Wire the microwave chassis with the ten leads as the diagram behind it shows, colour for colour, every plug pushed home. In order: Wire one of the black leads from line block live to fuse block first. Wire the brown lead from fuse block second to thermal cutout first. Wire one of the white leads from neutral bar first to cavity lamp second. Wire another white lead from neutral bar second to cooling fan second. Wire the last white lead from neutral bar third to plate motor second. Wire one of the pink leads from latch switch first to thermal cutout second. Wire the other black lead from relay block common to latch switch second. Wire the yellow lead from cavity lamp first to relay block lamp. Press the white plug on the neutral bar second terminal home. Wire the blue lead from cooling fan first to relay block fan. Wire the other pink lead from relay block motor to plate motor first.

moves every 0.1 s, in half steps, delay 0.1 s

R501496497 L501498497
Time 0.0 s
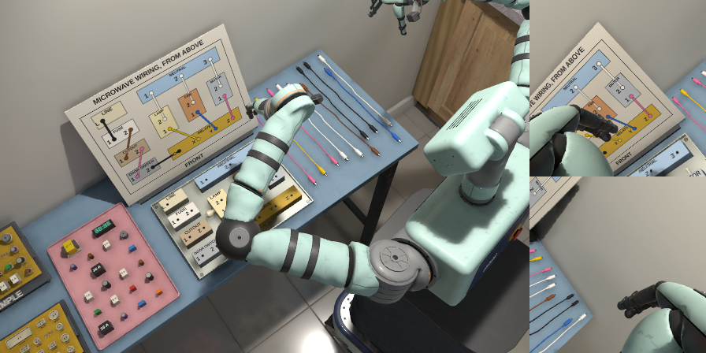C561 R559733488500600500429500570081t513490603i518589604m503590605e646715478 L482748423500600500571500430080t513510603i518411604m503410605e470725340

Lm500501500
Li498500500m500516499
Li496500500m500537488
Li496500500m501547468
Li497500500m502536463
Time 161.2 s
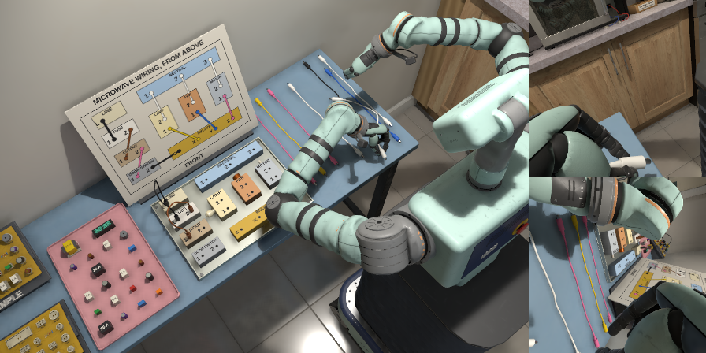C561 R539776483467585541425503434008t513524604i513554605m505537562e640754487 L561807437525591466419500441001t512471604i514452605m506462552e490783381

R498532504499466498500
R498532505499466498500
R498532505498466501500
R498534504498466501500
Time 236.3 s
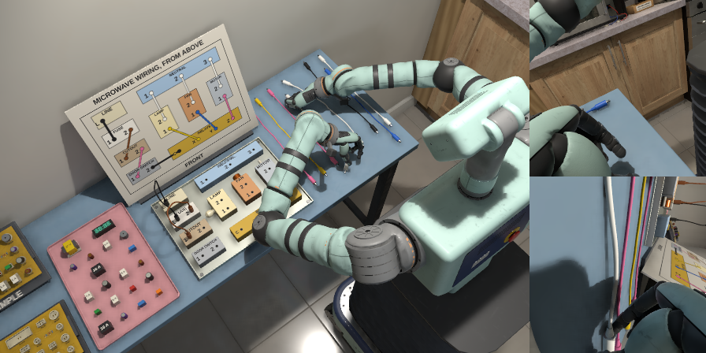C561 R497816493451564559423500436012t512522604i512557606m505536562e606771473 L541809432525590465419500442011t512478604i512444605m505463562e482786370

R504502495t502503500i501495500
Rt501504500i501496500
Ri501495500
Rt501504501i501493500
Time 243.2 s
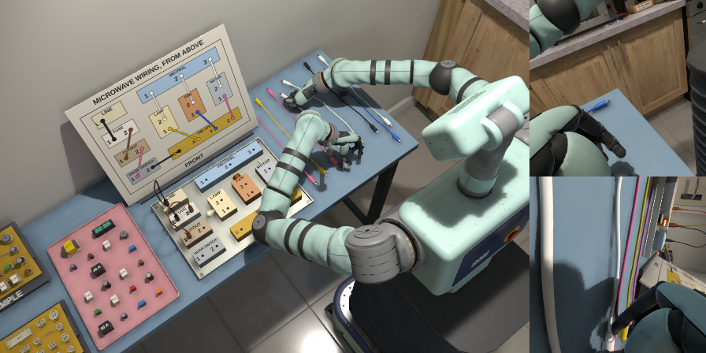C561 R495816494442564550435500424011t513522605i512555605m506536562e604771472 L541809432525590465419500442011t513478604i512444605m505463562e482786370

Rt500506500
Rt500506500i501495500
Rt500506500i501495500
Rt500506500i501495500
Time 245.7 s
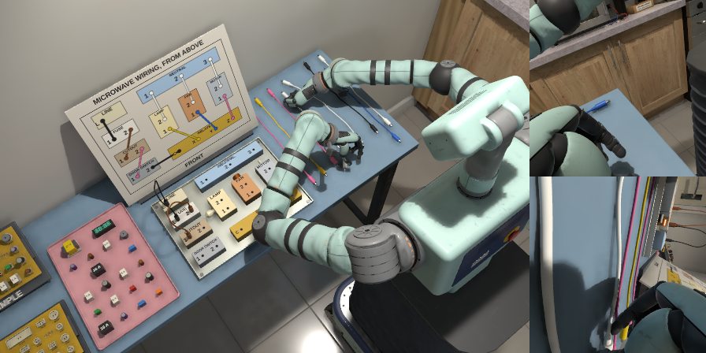C561 R495816494442564550435500424010t512523605i513555605m506536561e604771472 L541809432525590465419500442011t513478604i512444605m505463562e482786370

hold
hold
R495496503
R491496508
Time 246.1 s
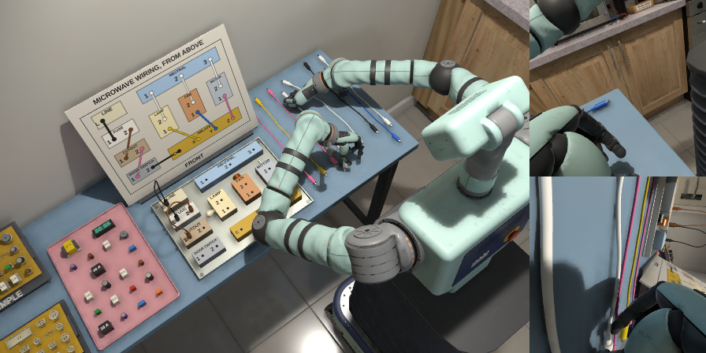C561 R495816494442564550435500424011t512523605i513556605m506536562e604771472 L541809432525590465419500442011t512478604i512444605m505463562e482786370

R493496504
hold
R503496498
hold
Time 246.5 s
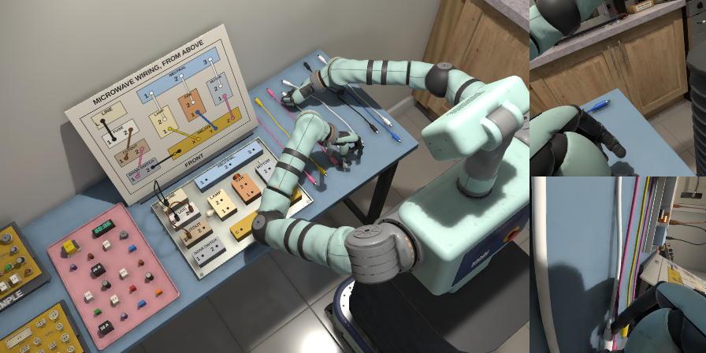C561 R494816495442564550435500424011t512523605i513556605m506536562e601772470 L541809432525590465419500442011t512478604i512444605m505463562e482786370

hold
hold
Rt500505500i500496500
hold
Rt500505500i500496500
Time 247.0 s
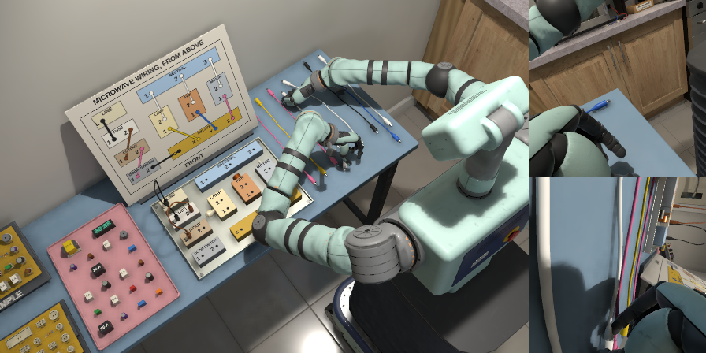C561 R494816495442564550435500424008t512525605i513554605m506536562e601772470 L541809432525590465419500442011t512478604i512444605m505463562e482786370

Rt500505500i500496500
Rt500505500i500496500
Rt500505500i500496500
Rt501503499i501497499
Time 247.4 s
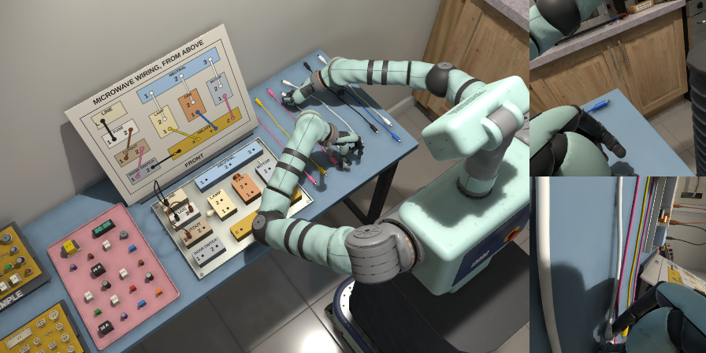C561 R494816495442564550435500424002t512529605i513551606m506536562e601772470 L541809432525590465419500442011t513478604i512444605m505463562e482786370

Rt501508497i501491497m500500498
Rt502513494i503487494m500500497
Rt501514495i502487495
Rt501515495i502487495m500500497
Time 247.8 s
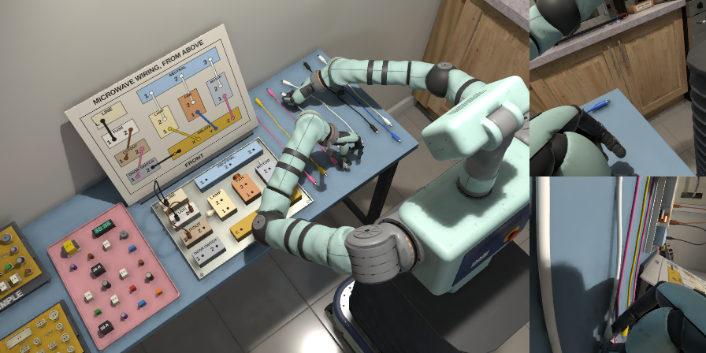C561 R494816495442564550435500424000t513530604i514549605m506537560e601772470 L541809432525590465419500442011t513478604i512444605m505463562e482786370

Rm500500497
Rt502514495
Rm500500497
hold
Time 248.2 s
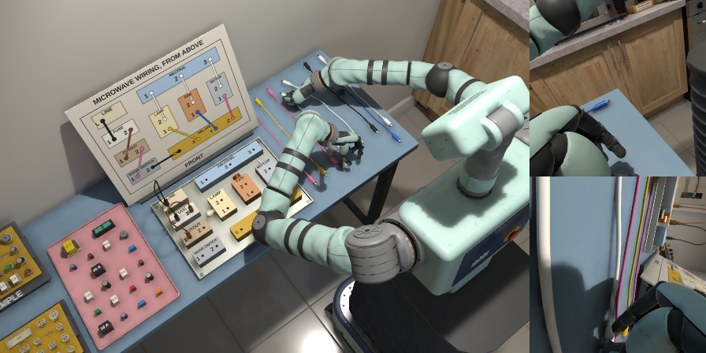C561 R494816495442564550435500424000t512531604i513550605m506537557e601772470 L541809432525590465419500442011t513478604i512444605m505463562e482786370

R502486496500502500500 L502488499
R502468495500506500500m500500498 L503472501
R504450491500512500500e507448524 L505456504
R507436487500518500500e510420529 L505446509
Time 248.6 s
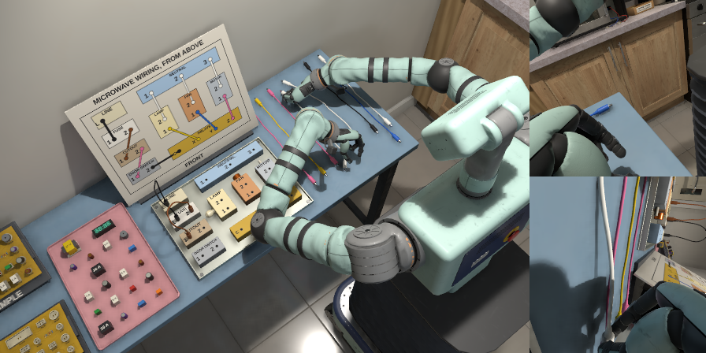C561 R494812495444564552432500426000t512531604i513550605m506537554e602769472 L541805432525590465419500442011t512478604i512444605m505463562e481784371

R511428482500520500500m500501499e509420525 L507440512
R514424476499518498500 L508436514
R516422472499516498500 L508432514
R518418471498514501500 L506430515
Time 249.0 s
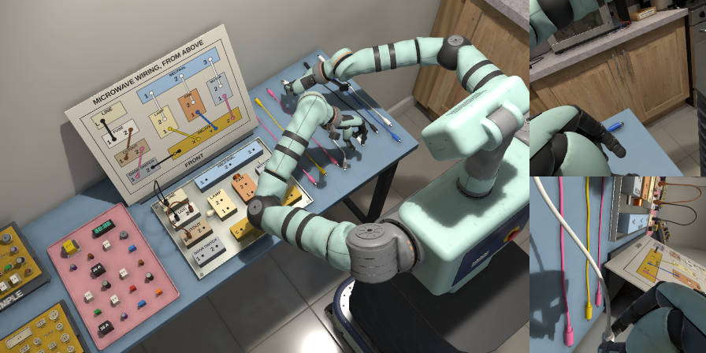C561 R496796491452564559423501436000t512531604i513550605m506538553e606753477 L542792435525590465419500442011t512478604i512444605m505463562e480776376

R522418469498510501500 L508432514
R524418466500506500500 L508432514
R527422459 L507438512
R530424455 L507446508
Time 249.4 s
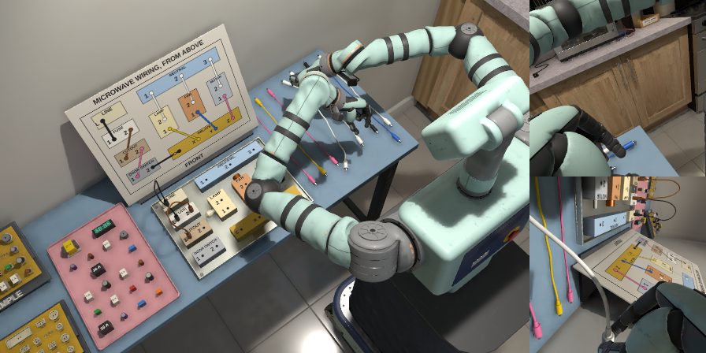C561 R501778484455564563419500442000t512531604i513550605m506538553e611746480 L543777439525590465419500442011t512478604i512444605m505463562e479765383

R532430454 L506454506
R532434454 L504460507e506480515
R529446458 L503472505e506488510
R524464466 L502486499e503496505
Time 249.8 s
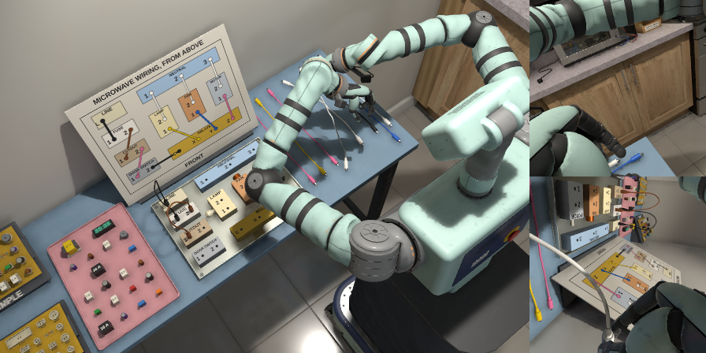C561 R508764475455564563419500442000t512531604i513550605m506538553e616736481 L544768441525590465419500442011t512478604i512444605m505463562e480758386

R516478475 L501494497
hold
hold
hold
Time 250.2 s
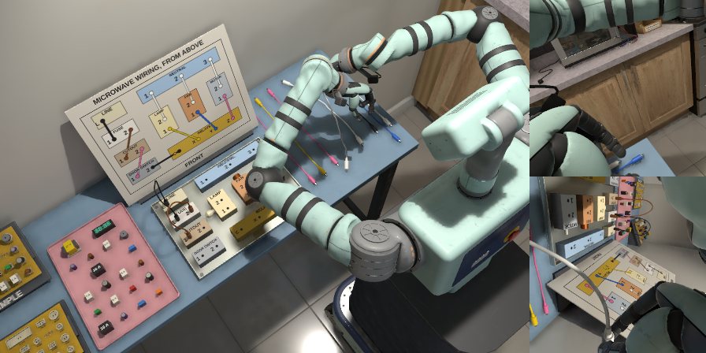C561 R511760471455564562419500442000t512531604i513550605m506538553e618733481 L544767441525590465419500442011t512478604i512444605m505463562e480758387

hold
L498536480501514502500
L492576465501528502500
R501498497 L489588465500532500500
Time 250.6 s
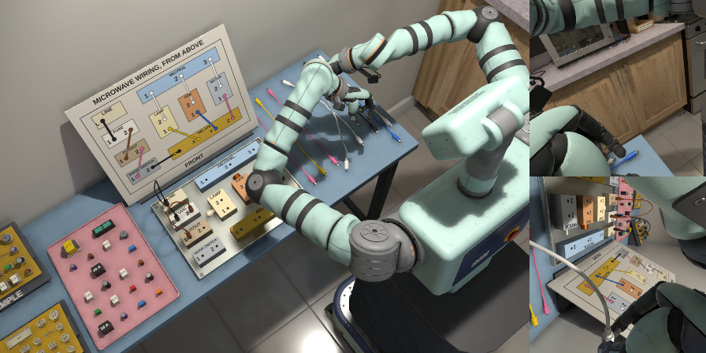C561 R511760471455564562419500442000t512531604i513550605m506538553e617733481 L544773438522591464415500448011t512478604i512444605m505463562e480760386

L489578469500530500500
L495546480500518500500
L501512493500506500500
hold
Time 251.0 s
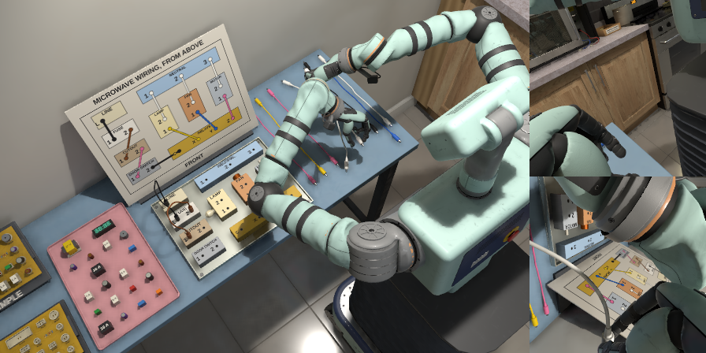C561 R510760471455564562419500442000t512531604i513550605m506538553e617733481 L542787433516591461407501463011t512478604i512444605m505463562e481770382

hold
hold
Le506508503
Le516524505
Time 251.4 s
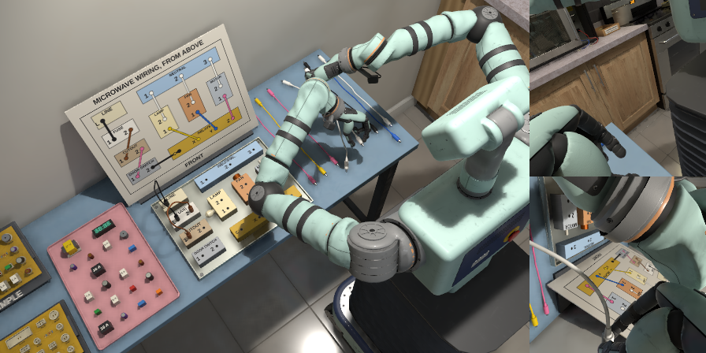C561 R511760471455564562419500442000t512531604i513550605m506538553e617733481 L542787433516591461407500464011t512478604i512444605m505463562e481769383

Le526540506
Le532544507
L498524485500506500500e530552497
L495564466501516502500
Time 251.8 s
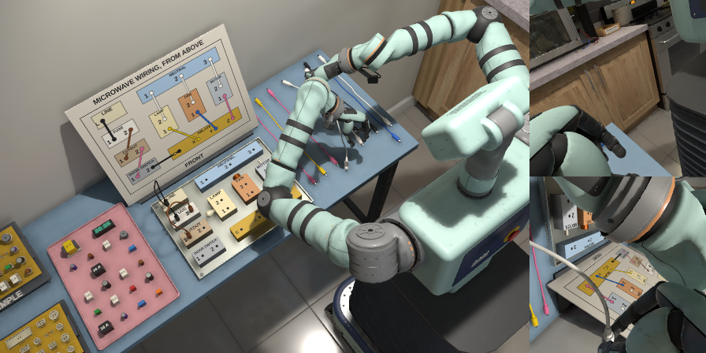C561 R511760471455564562419500442000t512531604i513550605m506538553e617733481 L542788433516591461407501464011t512478604i512444605m505463562e486777383

L491580468501518502500
L488572486498516501500
L486560503498512501500
L485554513501510502500
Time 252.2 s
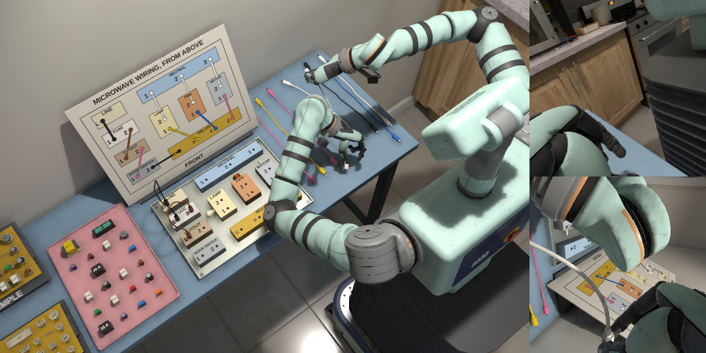C561 R510760471455564562419500442000t512531604i513550605m506538553e617733481 L539804429510590458403500476011t513478604i512444605m505463562e489787378

L487544517
L489534518501502502500e522512511
L493520513
hold
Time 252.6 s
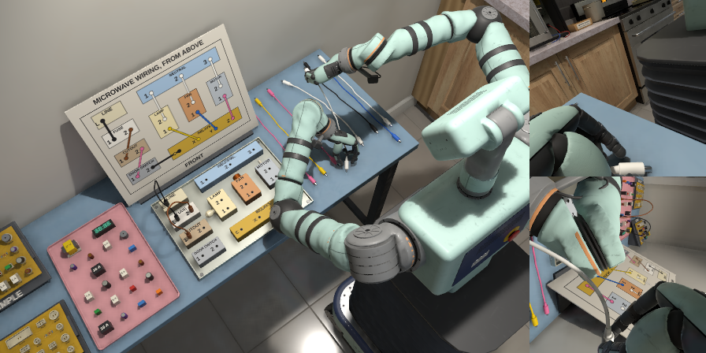C561 R510760471455564562419500442000t512531604i513550605m506538553e617733481 L536814433509590458402500480011t512478604i512444605m505463562e493790379

L500498500
hold
hold
L501496497
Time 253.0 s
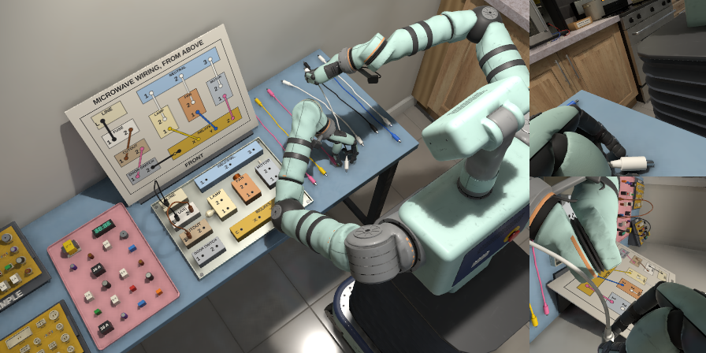C561 R511760471455564562419500442000t512531604i513550605m506538553e617733481 L536815433508591459402499479011t513478604i512444605m505463562e494791380

L502494496t500498500i500501500
Lt500495500i500504500
hold
Lt500496500i500504500
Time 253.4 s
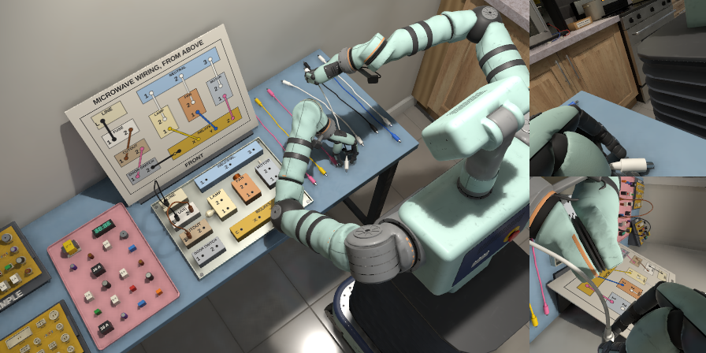C561 R511760471455564562419500442000t512531604i513550605m506538553e617733481 L536814433508591459402499479007t513475604i513446605m505463562e493790380

Lt500496500i500504500
Rt503514495 Lt500496500i500504500
Lt500496500i500504500
Lt500498499i500502499
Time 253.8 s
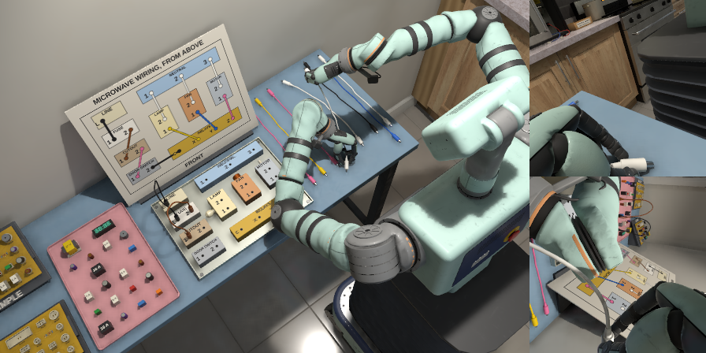C561 R511760471455564562419500442000t513531604i513550605m506538553e617733481 L536814433508591459402499479002t513472605i513449605m505463562e493790380

Lt501494498i501506498m500500499
Lt501490496i502510496m500500497
hold
Rt501510497i501491498 Lt501490497m500500497
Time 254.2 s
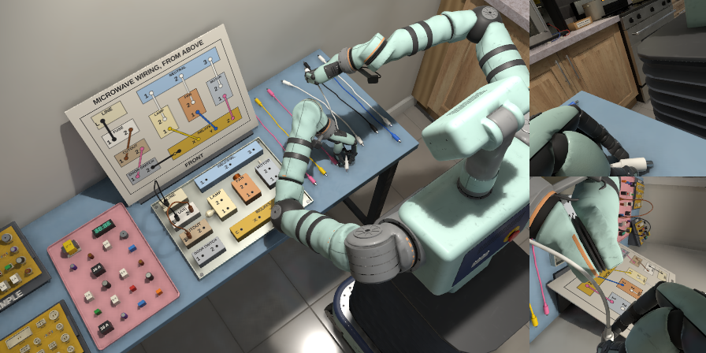C561 R511760471455564562419500442000t514531604i513550605m506538553e617733481 L536814433508591459402499479001t513470604i513451605m505463560e493790380

Rt501506498i501495499 Lm500500497
Rm500500501
Ri501493498 Lm500500497
Rt500506498 L499494498
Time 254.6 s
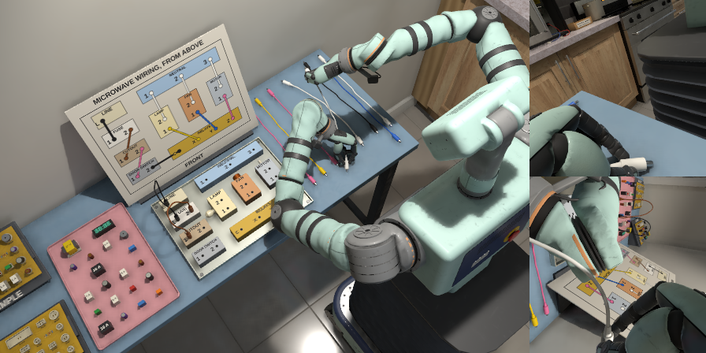C561 R511760471455564562419500442001t514530604i513550606m506538553e617733481 L536814433508591459402499479001t513470604i514451605m505463557e493790380

R505498493497502499500 L497480502503500501500
R507500489492504498500 L493466508505498502500m500500498
R504502491485508497500 L492464509509494504500
R500506496477510497500 L490470510515492506500
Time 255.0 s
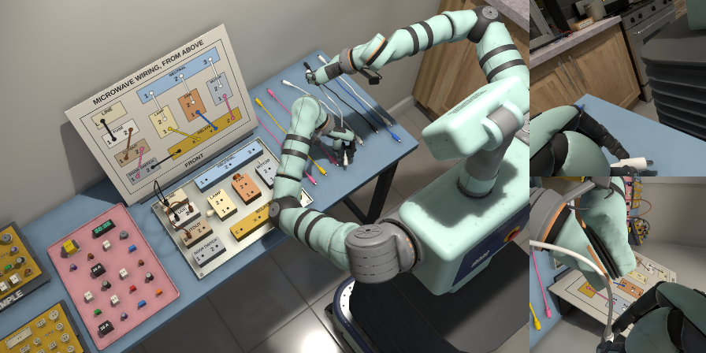C561 R511761470457568560417498444001t514530604i513550605m506538554e618733481 L535810435508592461402499478001t513470604i514451605m505463555e492788381

R497508499473512497500 L490474510517492506500m500499498
R497508502471514498500 L488476511519490505500
R496510505470514496500 L489476513520488507500
R496510505469514494500 L489478513521490509500e504510495
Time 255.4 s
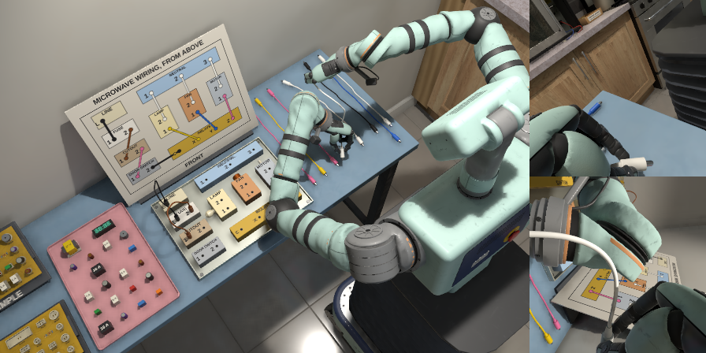C561 R511764470465580548412489453001t514530604i513550605m506538554e616733481 L532804438506597475404498471001t513470604i514451605m505462553e490788379

R496510505468514495500 L488480511521490509500
R496510505469514497500 L490480510520488507500
R496510505470514496500 L491478512520490507500
R496512505469516494500 L491480512521490509500
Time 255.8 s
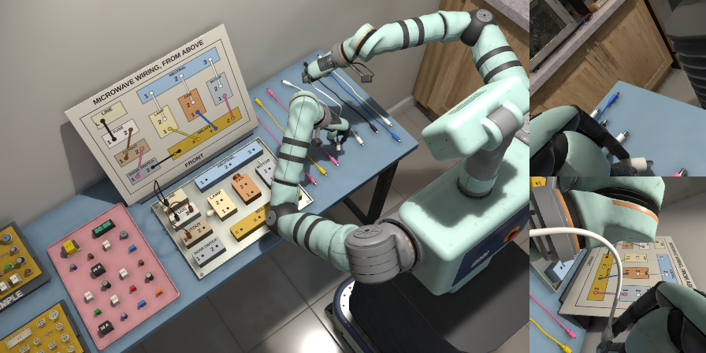C561 R510767471472591531407483467001t514530604i513550605m506538554e615735481 L529800442501600491407498462001t513470604i514451605m505462553e490790377

R496512505468516495500 L489480513521490509500
R496512505469514497500 L490478510521490509500
R497512506469514497500 L490478510523488508500e513516495
R497512506469516497500 L491480512522488506500e517518497
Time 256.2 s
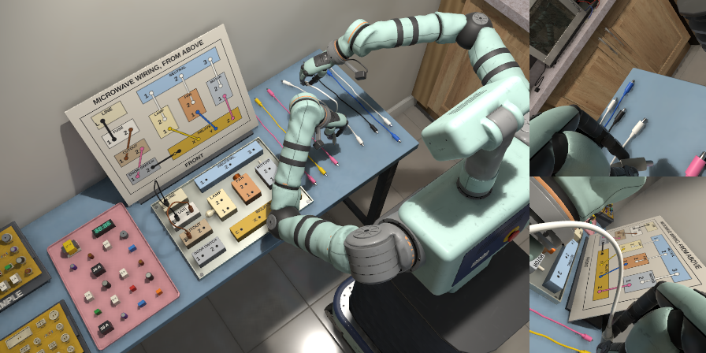C561 R508771472478597510404479482001t514530604i513550605m506538554e613737480 L526796445495600507411499455001t513470604i514451605m505462553e491791376

R497512506470514496500 L489480513520490507500e515514498
R495512507469514494500 L491480512521490509500
R494512506468516495500 L491480512521488509500
R496514505469516497500t499506498m499500501 L488480511521488509500
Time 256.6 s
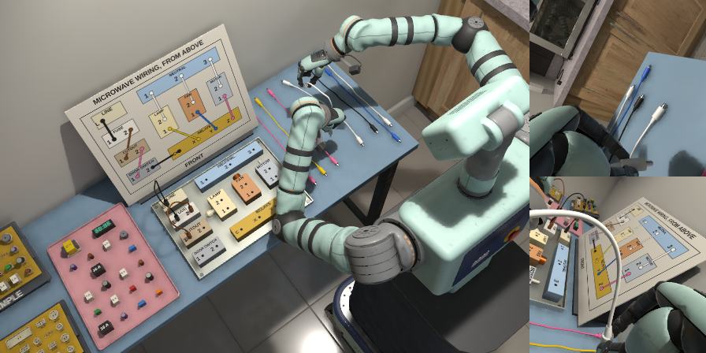C561 R507774473481597488402481499001t514530604i513550605m506538554e612741480 L524792449488597523415502447001t513470604i514451605m505462553e494795375

R498514505470514496500 L490482510521490509500
R498514505469514494500 L491480512521490509500
R496514505468514495500 L491480512521490509500
R496512505469514497500 L491482512521490509500t502490496
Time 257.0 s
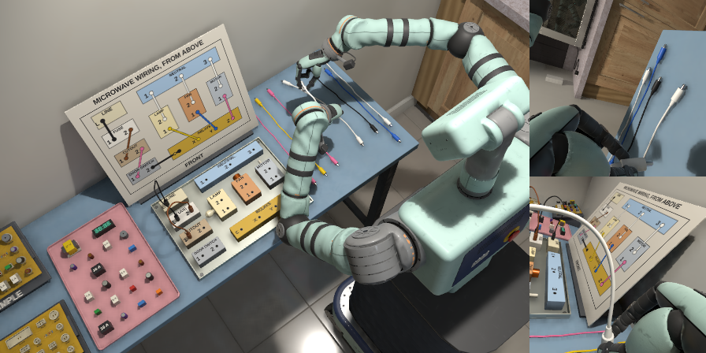C561 R506778474482592466402486514001t512530604i513550605m505538554e610745480 L521788453480591536419506441001t513470604i514451605m505462553e497798374

R496514505469516497500 L489480513521488509500e525518500
R497514506469516497500 L489480513523488508500
R498514505470514496500 L492482514521490509500
R498514504472514495500t501507498i502492497 L493482511518490508500e503508494
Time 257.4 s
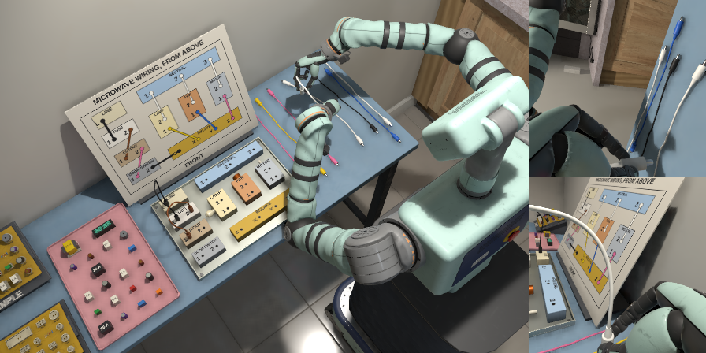C561 R505781476479582447404494528001t512530604i513550605m505538554e609750479 L518785456471583548424511436001t514470604i514451605m505462553e502802374

R499508503482508496500m500500499 L496488505512494505500e496502493
Rt501508498 L500494500505498502500
L501496497
Rt501509497
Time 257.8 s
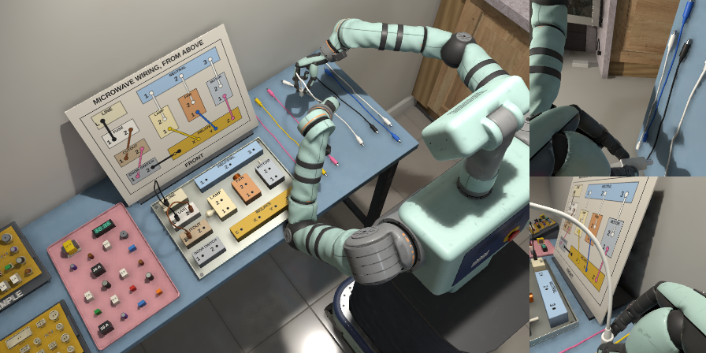C561 R505783476478576439406499533001t512530605i514549605m505538554e608752478 L517783458467578553426514434001t514470604i514451605m505462553e502802373

Ri500492497
R501496497t501510497m500500499 B500505500
Ri501491497 B499515500
Rt502510497 B499525500
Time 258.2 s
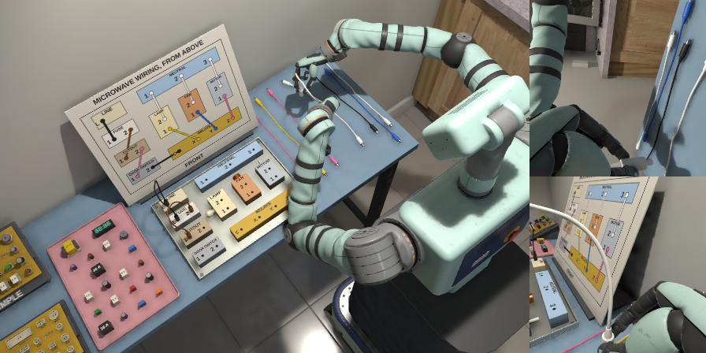C561 R504783476478576439406499533001t512530604i513550605m505538553e607752478 L516783458467578553426513434001t514470604i514451605m505462553e501802372

B498534500
Ri501490497 B498543500
B498551499
Rt502511497 B497556499
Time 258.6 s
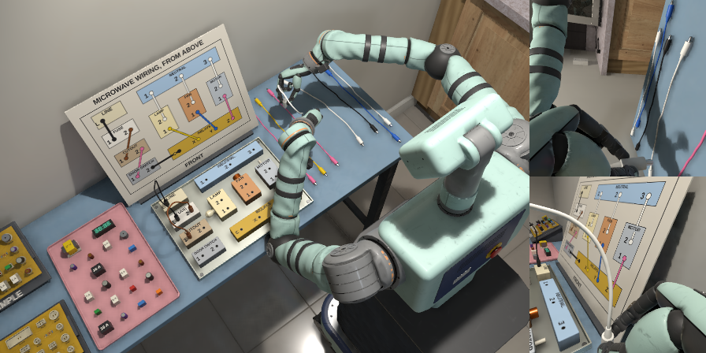C561 R490783465478576439406499533001t513530604i513550605m505538553e596752469 L502783447467578553426514434001t514470604i514451605m505462553e490803362

Rt502511496i502489496 B497561500
B497564500
B497566499
B497566500
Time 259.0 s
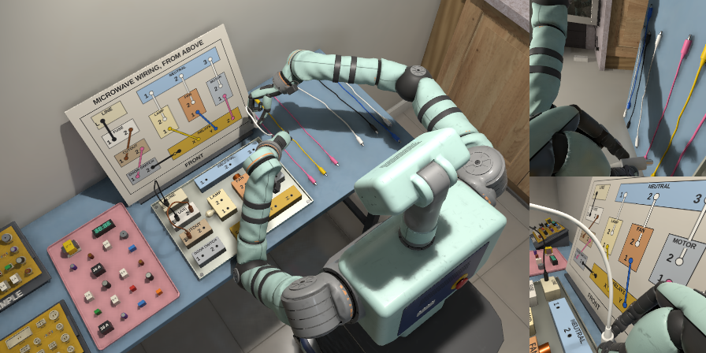C561 R469783448478576439406499533001t513530604i513549605m505538552e575752452 L481783430467578553426514434001t514470604i514451605m505462553e469802346

B497563500
B497560500
B497555500
B497549499
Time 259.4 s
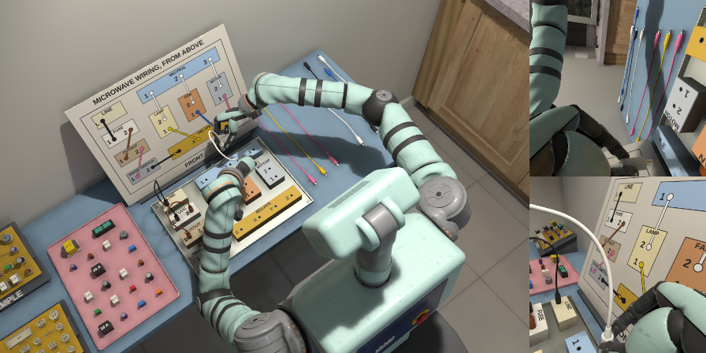C561 R447783430478576439406499533001t513530604i513549605m505538552e553752435 L459783412467578553426514434001t514470604i514451605m505462553e447802329

B498541499
B499532500
B499523500
B499513500
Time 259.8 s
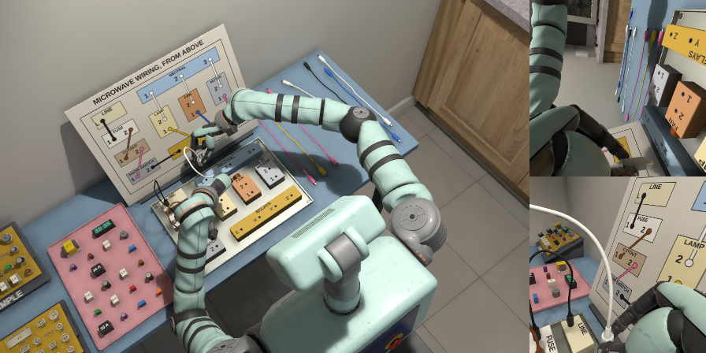C561 R434783420478577439406499533001t513530604i513549605m505538552e539752423 L445783402467578553426514434001t514470604i514451605m505462553e432802318

hold
hold
hold
hold
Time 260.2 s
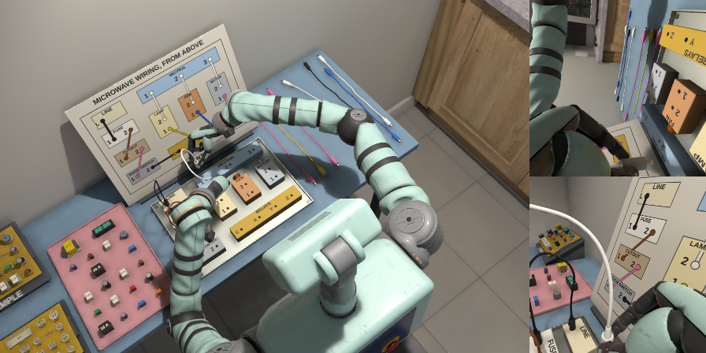C561 R433783419478576439406499533001t513530604i513549605m505538552e536752421 L445783401467578553426514434001t514470604i514451605m505462553e430802316

hold
hold
R505526497501500502500 L504526500501500502500
R510556501500500504500 L508556502
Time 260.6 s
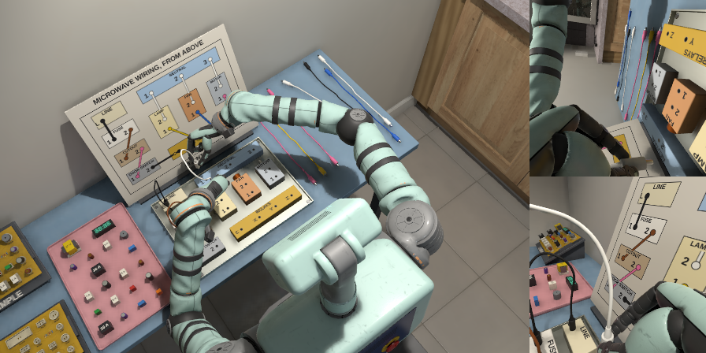C561 R433783419478576439406499533001t513530604i513549605m505538552e536752421 L444783401467578553426514434001t514470604i514451605m505462553e430802315

R510562501501500506500 L506560503502500503500
R507554501 L506554503e509520467
R504544500501500502500 L504544500e493510472
R503534498 L501534497e492506477
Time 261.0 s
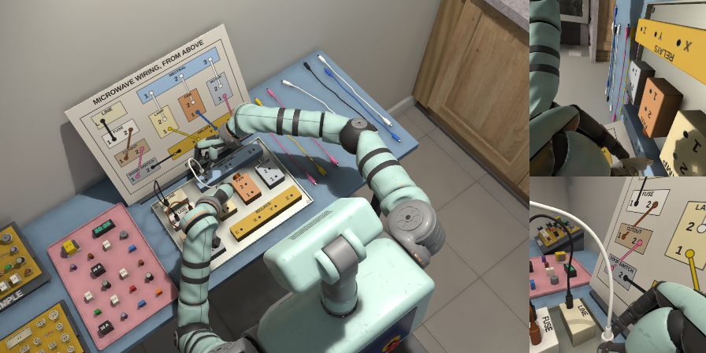C561 R434797420475576440406496533001t513530604i513549605m505538552e538761420 L446797402466577554426513434001t514470604i514451605m505462553e433808309

R502518496 L499518498
L502502499
hold
R502496499
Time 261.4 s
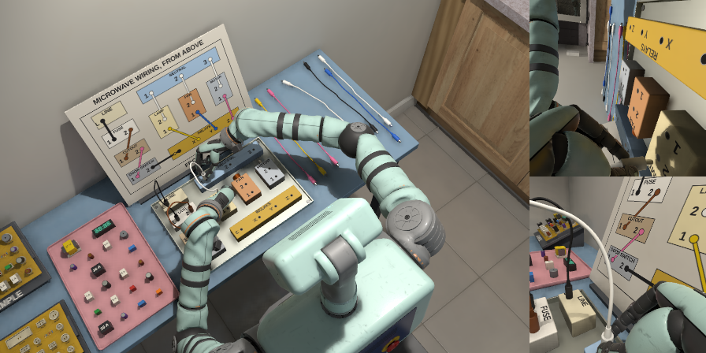C561 R434801420475576440406496533001t513530604i513549605m505538552e538764419 L446801402466577554426513434001t514470604i514451605m505462553e432809306

L501498497503500501500
R503498501501500502500 L502500496
R504502502502500503500 L505502497503500501500
R503504501 L505504497503500501500
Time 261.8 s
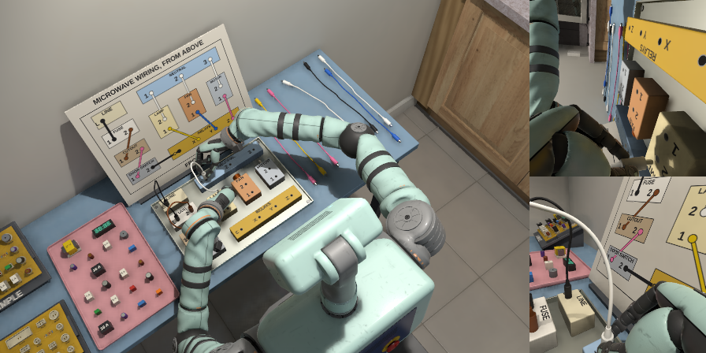C561 R435801420475576440406495533001t513530604i513549605m505538552e538764419 L446801402465576555426514434001t514470604i514451605m505462553e433809305

R502502499 L503504498
R501502497 L502504499
R501504497 L499506498
R503504498 L499504498
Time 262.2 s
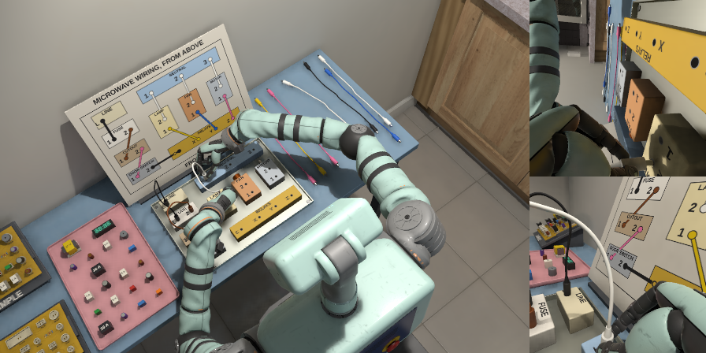C561 R435803420474576440406494533001t513530604i513549605m505538552e538766419 L447803402465575556426514435001t513470604i514451605m505462553e433810304

R503504498 L501504497
R502506499t501513496i502488496 L498506497
R502506499t501514495i502486495 L496506498
hold
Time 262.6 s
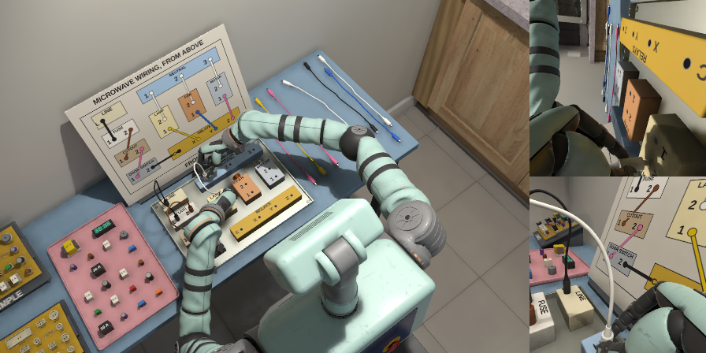C561 R435803421474576440406494533000t514531604i514550605m505538552e538766418 L446804402465575556426514435001t512470603i514450605m505462553e434811303

R501504497 L500502500
hold
Lt503492498i501510497
Rt501515495i503484494 Lt503490497i501512496
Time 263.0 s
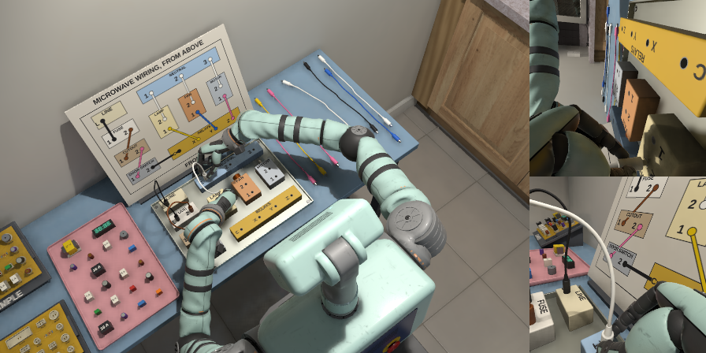C561 R435803421474576440406494533000t514531604i513550605m505538552e538767418 L446804402465575556426514435001t512469603i514450605m505462553e434811303

R501504497t502522490i505477489 Lt504482494i503519492m500500501
R502506496t502523489i505476488 L498504501t505478490i505523489
R502508495t501524489 L497506499
R500508496 L497506499t506479491i502524488
